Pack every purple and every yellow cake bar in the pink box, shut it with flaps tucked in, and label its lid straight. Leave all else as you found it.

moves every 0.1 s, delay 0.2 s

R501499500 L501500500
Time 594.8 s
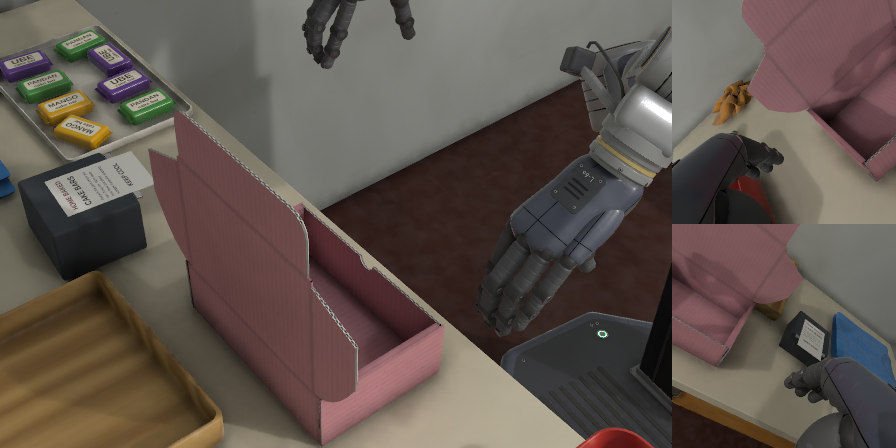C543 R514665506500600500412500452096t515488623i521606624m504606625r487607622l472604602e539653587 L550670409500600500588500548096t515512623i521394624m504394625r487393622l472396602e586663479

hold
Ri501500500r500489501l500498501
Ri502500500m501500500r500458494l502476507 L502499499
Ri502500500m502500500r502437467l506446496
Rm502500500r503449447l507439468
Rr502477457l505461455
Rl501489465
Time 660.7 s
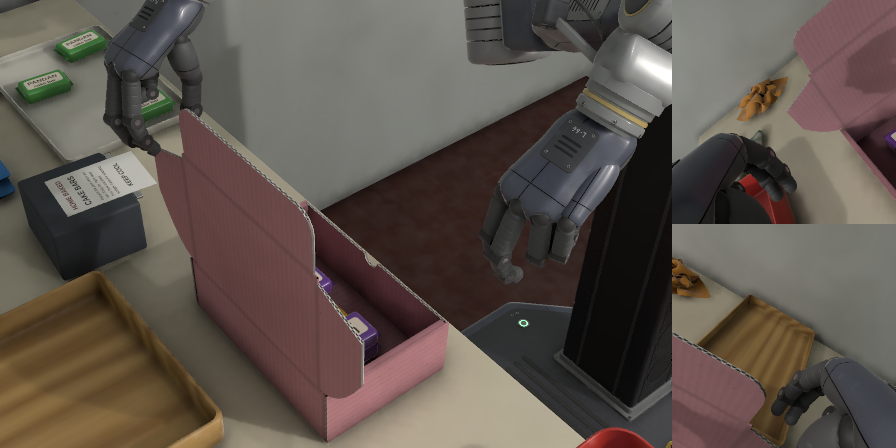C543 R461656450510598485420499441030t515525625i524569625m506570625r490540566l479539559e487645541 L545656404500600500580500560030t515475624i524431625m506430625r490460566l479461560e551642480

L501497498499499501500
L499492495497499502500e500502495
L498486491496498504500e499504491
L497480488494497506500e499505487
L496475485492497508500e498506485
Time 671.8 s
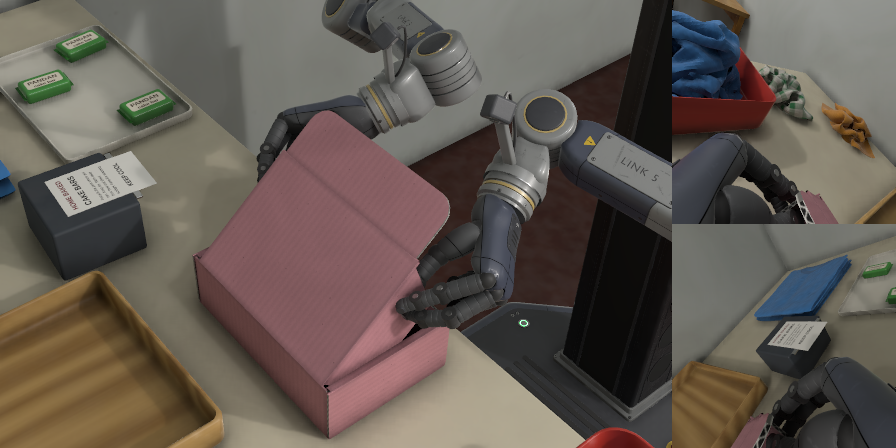C543 R487684463452543423418511557000t516540624i523554625m505554625r490543556l478541551e516684557 L521684417413543475468490594000t518461625i524447627m507447625r490457556l478458550e614678409

R502502498501498499500
hold
hold
Lt500486495i498509497m499506497
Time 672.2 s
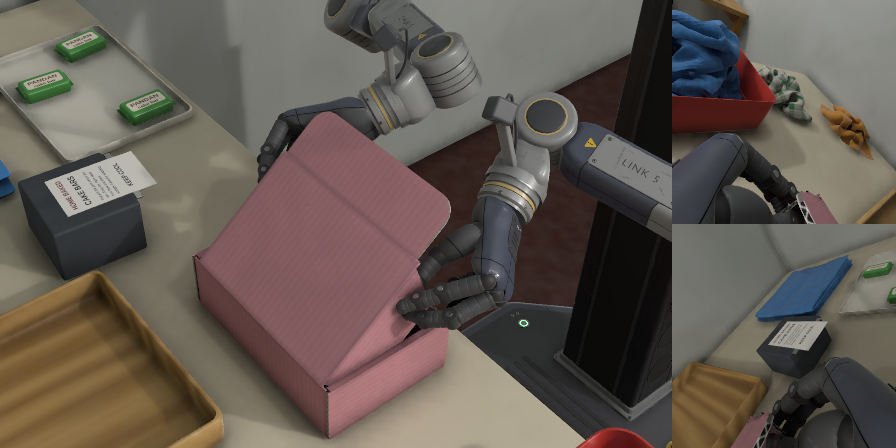C543 R487684463452543423418510557000t516540624i523554625m505554625r490543556l478541551e516684557 L521685417413543476469490594000t518461625i524447626m507447625r490457556l478458550e615678409

Lt500495498i499503499m499502499
Lt500501500i500499500m500499500
Lt500502500i500498500m500498500
Lt500503500i501493501m501496500
Rt499515494 Lt500504500i500493501m500496500
Lt499508500i499490498m500491500r500502504l500501504
R502502498 Lt498506500i500487497r500501503l500501503
L500500501i499489495m499495500r500502507l501502506
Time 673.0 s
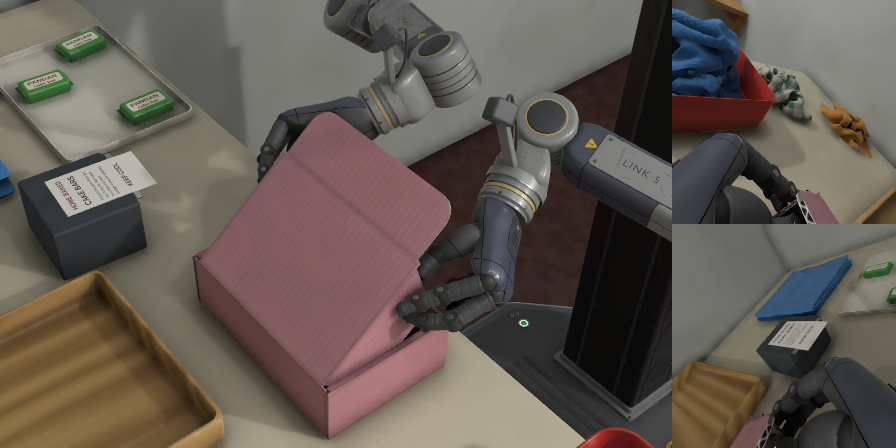C543 R487684463453543423418510556000t515540624i523554625m505554625r490543556l478541551e516684557 L521685417413543477469490595011t517467625i524441628m507441625r490457557l478459551e615677409

Li500494499r500501504l500501502
L502499501i500501501r500500504l501502503
L509496505t499500500i500504502r500500502l501501503e506507506
L516492509t499505500i500498501m500494500r500500502e512512512
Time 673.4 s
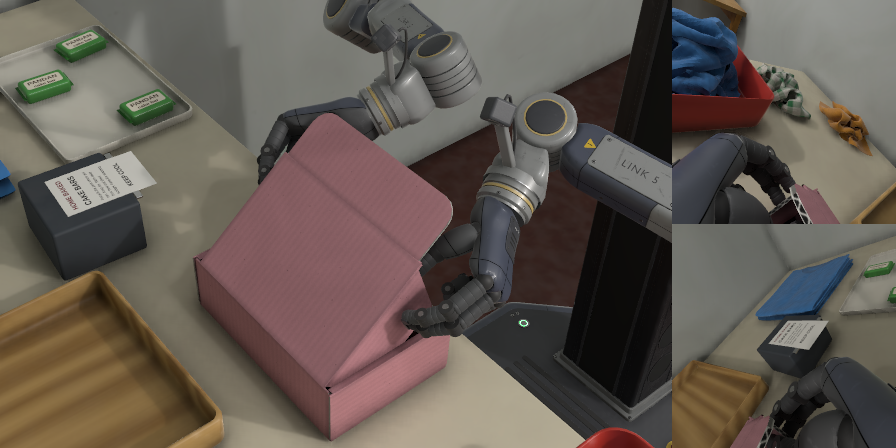C543 R487685462453543423418510556000t515540624i523554625m505554625r490543556l478541551e516684557 L521685417413544477470490595022t516471625i524432625m506436625r490459563l478461556e615677409

L521490507501502499500t499514500i500488500m500486500r500500502e520510512
L522489501501505497500t500521500i500480500m500479500r500500502l500500501e528505507
L521489490502509495500t500525500i500475500m500477501r500501501e539498502
L519490482504514493500t500525499i500474499m500474500r500501501e547486493
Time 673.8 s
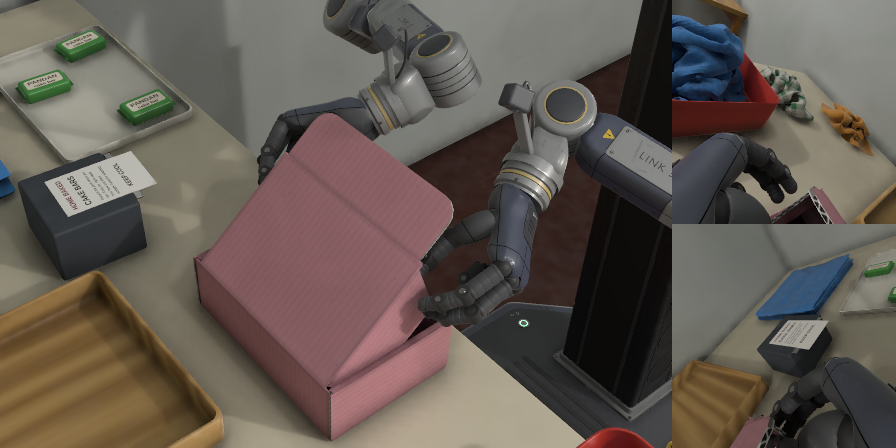C543 R487685462453543423418510556000t515540624i523554625m505554625r490543556l478541551e516684557 L529681420413546481473490596046t515483625i524422626m506423625r490459565l479461559e623681413

L517491478505516492500t500520498m500479500e547474484
L515491478504516491500t500513498i500492499m500487499e542466481
L508491479504517491500i500496499e532464481
Rt498515494i499494498 L500491481505517492500e520463480
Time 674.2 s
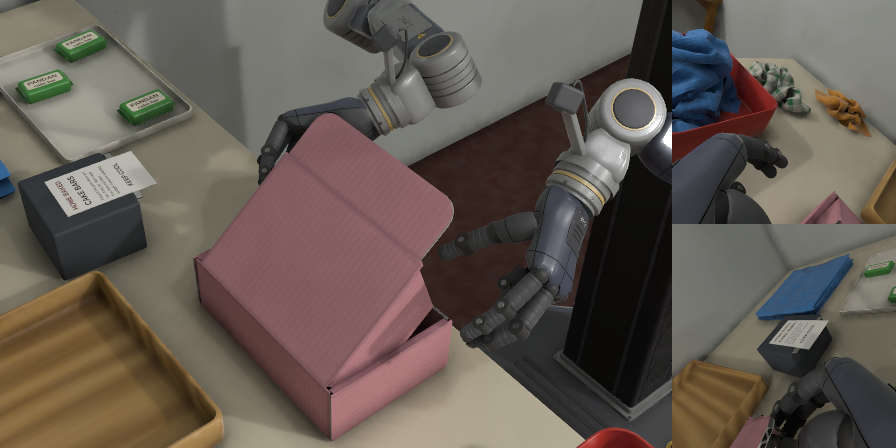C543 R487685462453543423418510556000t515540624i523554625m505554625r490543556l478541551e516684557 L535678413417555500491486599096t515508624i524397625m506396626r490460566l479462559e643671407

L491491483505516492500e506463477
L484491485505516491500
L478491487505517491500
L475491489504517492500
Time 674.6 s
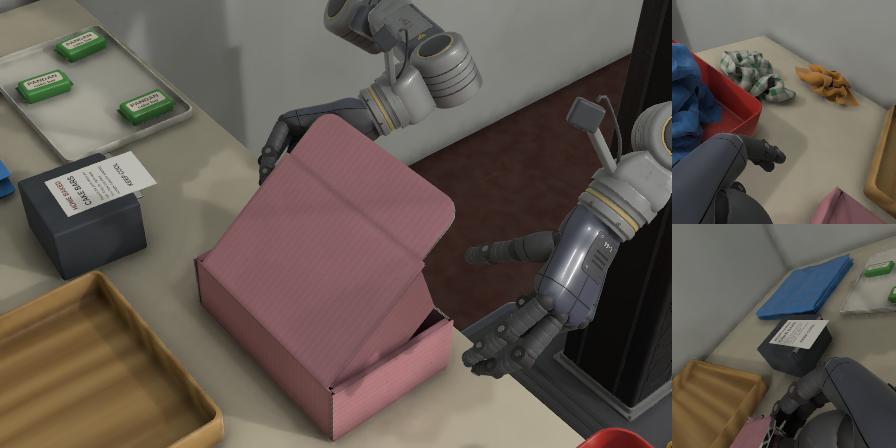C543 R487685462453543423418510556000t515539624i523554625m505554625r490543556l478541551e516684557 L534675405427565523513480597096t515512623i524395624m506394625r490460566l479462559e647655398

L474493492504516492500
L475495495505516492500e472474484
L475497498505516492500
L475500500504516492500
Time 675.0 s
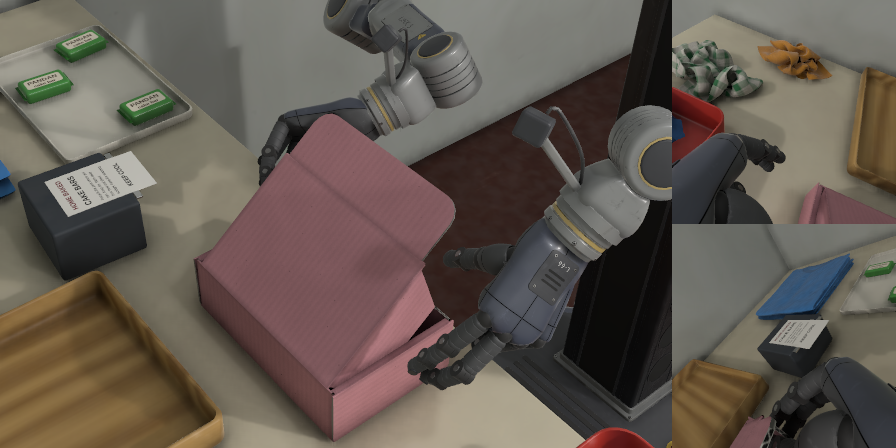C543 R487685462453543423418510556000t515539624i523554625m505554625r490543556l478541551e516684557 L524672401445571544533471590096t515512623i524395624m506394625r490460566l479462559e636643389

L474502504504517491500
L474504507504517491500
L473506510504516492500
L473509512504516492500
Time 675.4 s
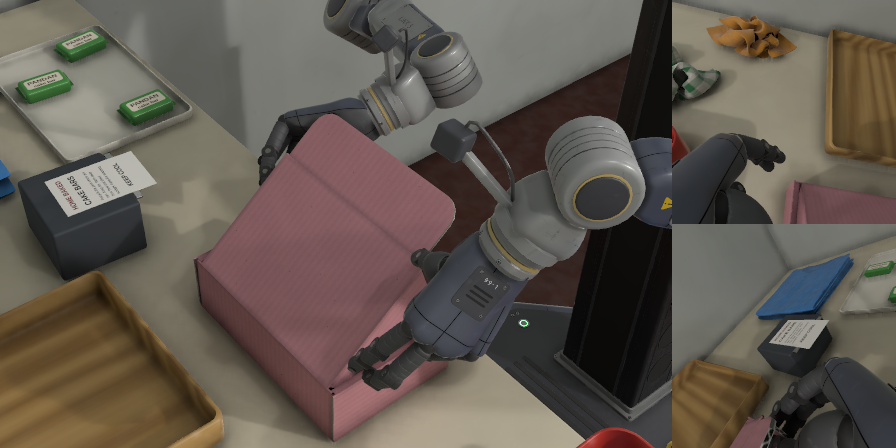C543 R487685462453543423418510556000t515539624i523554625m505553625r490543556l478541551e516684557 L512672403471573562552458575096t515512623i524395624m506394625r490460566l479462559e619638387

L474510514504516492500
L475511516504516492500
L475512516504516492500
L475512516504516492500
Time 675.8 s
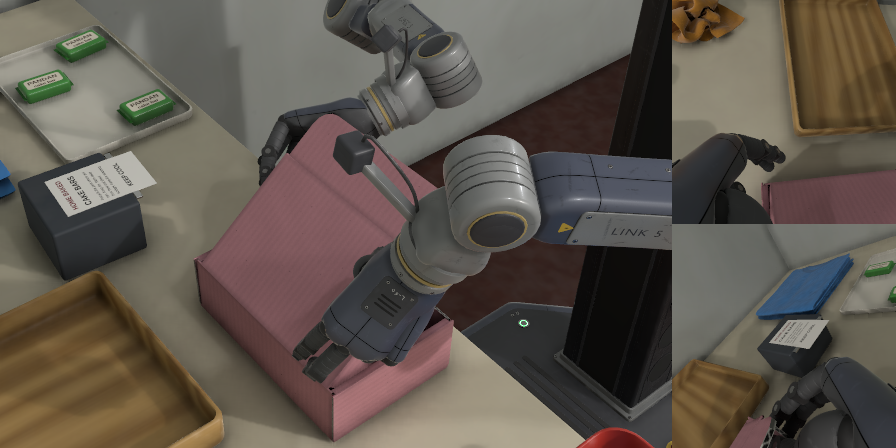C543 R487685462453543423418510556000t515539624i523553625m505553625r490543556l478541551e516684557 L502676408493571570561448559096t515512623i524395624m506394625r490460566l479462559e598637390

L477512516504515492500
L480512516503514493500
L486512514502510495500
L492512512501506497500
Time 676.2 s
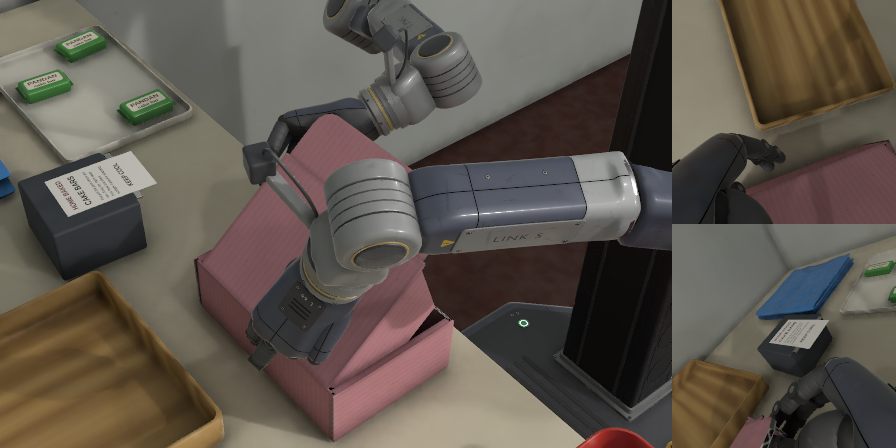C543 R487685462453543423418511556000t515539624i523553625m505553625r490543556l478541551e516684557 L492681415519566573566436540096t515512623i524395624m506394625r490460566l479462559e576635401

L497513512e490501508
L499514512
L500514511
L501513511
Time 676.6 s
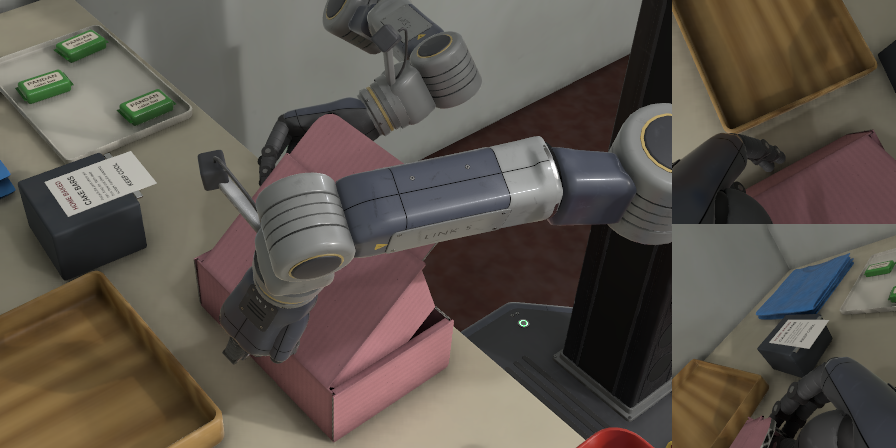C543 R487685462453543423418511556000t515539624i523553625m505553625r490543556l478541551e516684557 L489687421528564572566433533096t515512623i524395624m506394625r490460566l479462559e571636406

L501508507
hold
hold
hold
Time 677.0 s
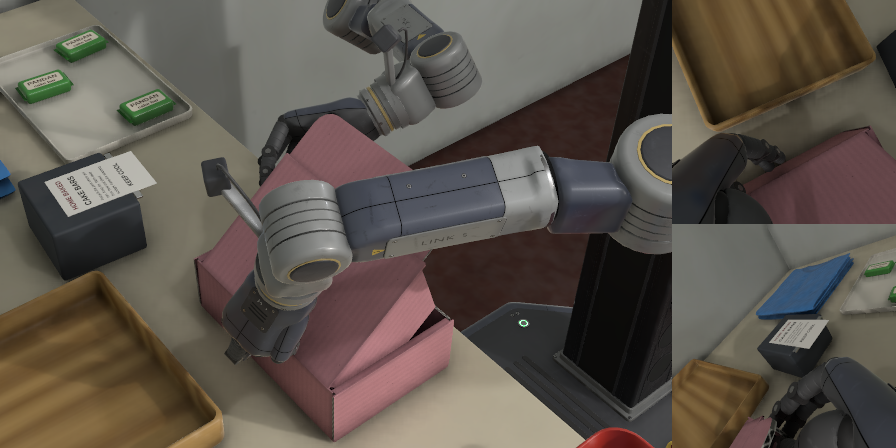C543 R487685462453543423418511556000t515539624i523553625m505553625r490543556l478541551e516684557 L489691425528564572566433534096t515513623i524395624m506394625r490460566l479462559e571638406

Rt499508497i500497499m500495497 Lt500498501
Rt500501500i500499500m500499500
Rt500499500i500502500m500502500
Rt500498500i500503500m500503500
Rt500497500i500504500m500504500 Lt500498501
Rt500492500i500508500m500509500r500499502l500499502
Rt500493500i500508500r500498506l500499504 Lt500497501
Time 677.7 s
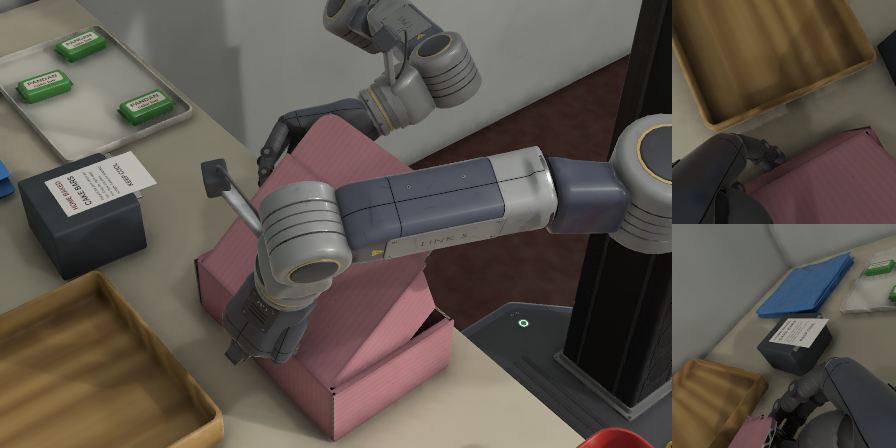C543 R487685462454544423417511555007t515536624i524557625m505557625r490543556l478541551e516684557 L489691424528564572566433534096t515513623i524395624m506394625r490460566l479462559e571638406

Rm501505500r500499504l500499503
Rm501502500l501499505
Rr500499505
R504497504r500499505l501499504e505503502
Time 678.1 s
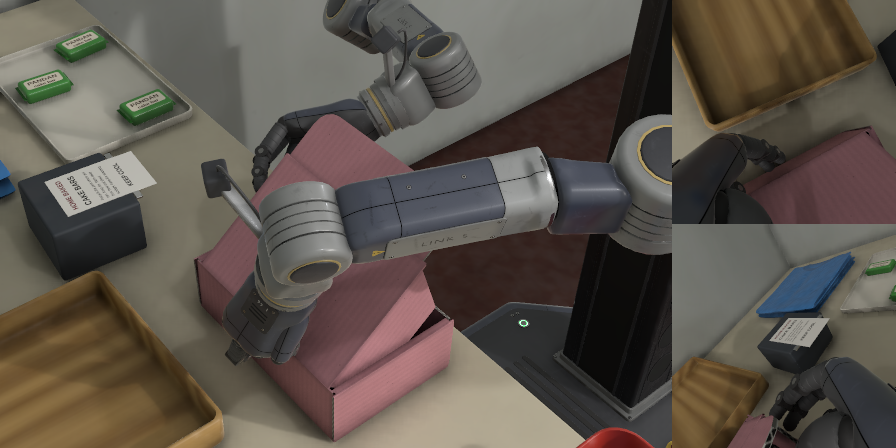C543 R487685462454544423417511555019t515530624i524564625m506564625r490541560l478540556e516684557 L489691424528564572566433534096t515513623i524395624m506394625r490460566l479462559e571638406

R510494510r500499505l500500502e514508506 Lt500497501
R516491515t500505500i500496500m500495500r500500502e519510509
R519490517501499502500e518509511
R518491517505497505500t500505500i500496500m500495500e509503511
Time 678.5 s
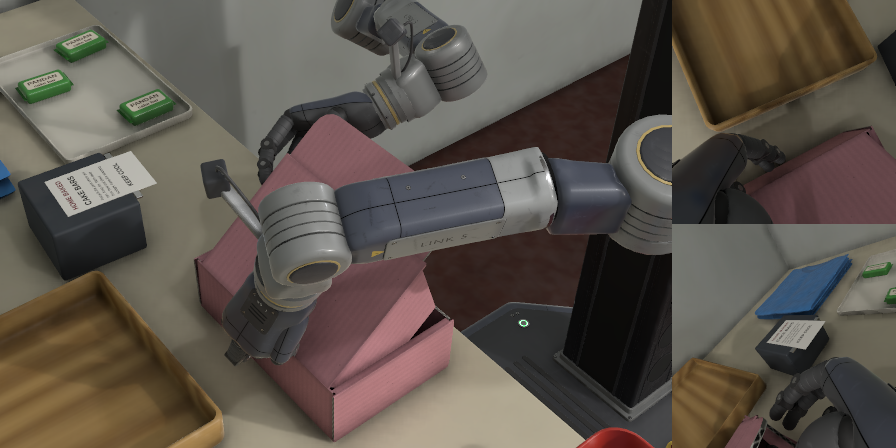C543 R492682467454544423417510555015t515532624i524563625m506562625r490540566l478539559e521686559 L489691424528564572566433534096t515512623i524395624m506394625r490460566l479462559e571638406

R517493515509495508500t500504500i500496500m500495500
R517494513512493510500t500504500i500496500m500495500
R517495512513492511500t500504500i500496500m500495500
R517494510513492511500t500504500i500495500m500495500
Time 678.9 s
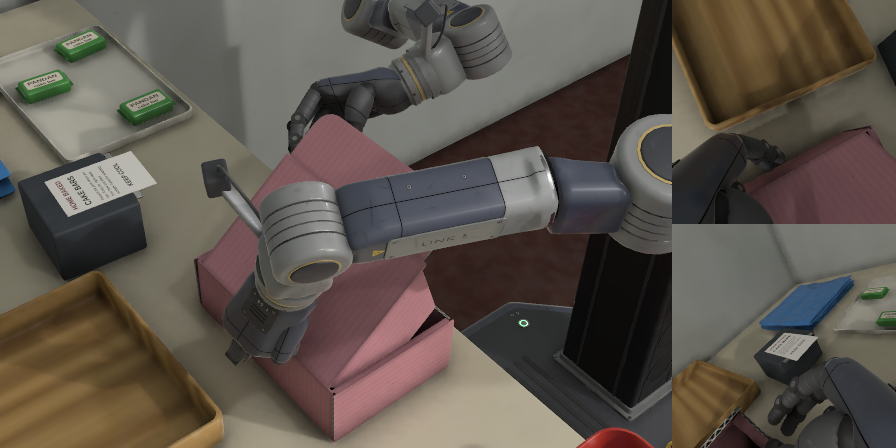C543 R499680473455549426413492548005t515537624i524558625m506556625r490540566l478539559e520685564 L489691424528564572566433534096t516512623i524395624m506394625r490460566l479462559e571638406

R516493506512492511500t500504500i500495500m500495500
R517491502512492511500t500504500i500495500e498500496 Lt499498501
R517489498513492511500t500504499i499498499m500498499e504505492
R517488495513493511500t501515494i498493497m499493496r500501498l501500499e506507488
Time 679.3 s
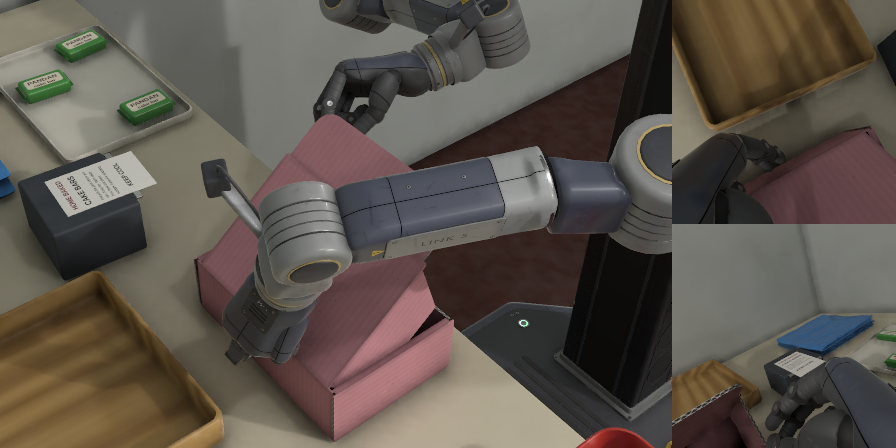C543 R506677475455556431411470533000t515541625i524552625m506551626r490540566l478539559e515682564 L489691424528564572566433534096t515512623i524395624m506394625r490460566l479462559e571638406

R517486492513492512500t503525489i497489495m499488493r500500497l501500497e511511487
R516485489513492512500t502517493i498492497m499491496r500500497e517514487
R515485488512492511500t501507498i499497499m499496498r500500497l501500497e521515488
R515485489512492511500t500501499i500499500m498499500r500500497l501500498e517511487
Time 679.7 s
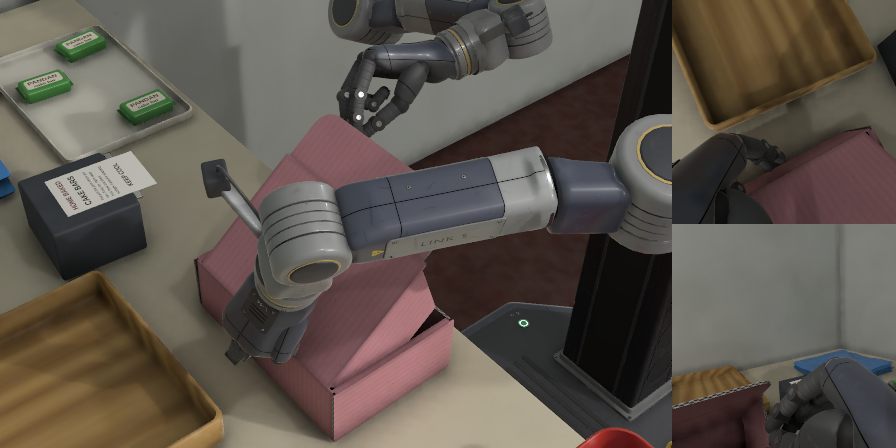C543 R513671471453562437415450515000t516544623i523551625m507550625r490540563l479540557e520686558 L489691424528564572566433534096t515512623i524395624m506394625r490460566l479462559e571638406

R516485489512492512500t500501499i500499500r500500497l500500498
R516485488512492512500i500499500r500501498l500501498
R514486487513492511500
R513487486513492511500l500501500
